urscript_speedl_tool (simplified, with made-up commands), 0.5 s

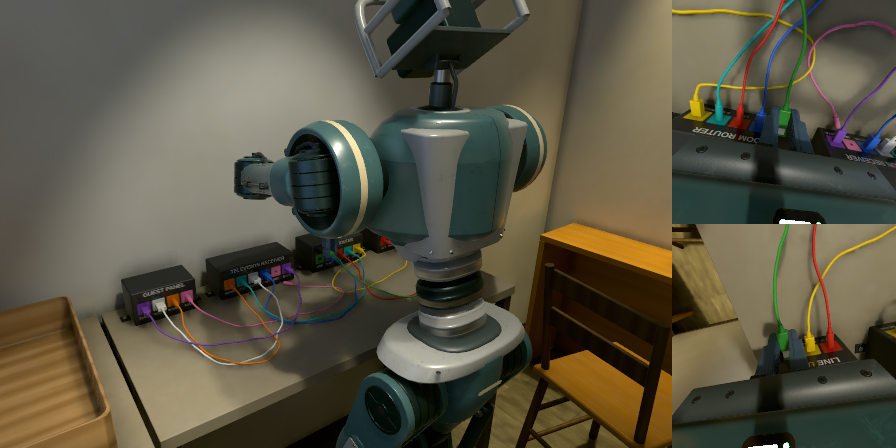R 245 528 1400, 0 100 0, -81 0 -58, 14. L -12 527 1215, 0 100 1, -81 1 -59, 14. Base. Camera 609, 0 34 94, 100 -1 0

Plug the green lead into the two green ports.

right: speedl(in_tool([-0.004, 0.002, 0.016, 0.00, 0.00, 0.00]), a=5)
right: rq_move(255)
left: speedl(in_tool([-0.004, 0.002, 0.016, 0.00, 0.00, 0.00]), a=5)
left: rq_move(255)
set_base([0.000, 0.000, 0.000])
